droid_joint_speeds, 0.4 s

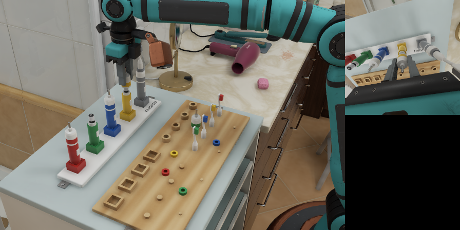R joints -25 11 81 0 88 -168, 707 298 141, 0 0 -100, 22 -98 0, 26. Camera -32 1012 735, 51 -64 -58, -78 -63 1

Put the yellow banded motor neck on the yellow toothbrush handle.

[0.00, 0.00, 0.04, 0.00, -0.04, 0.00, 1.00]
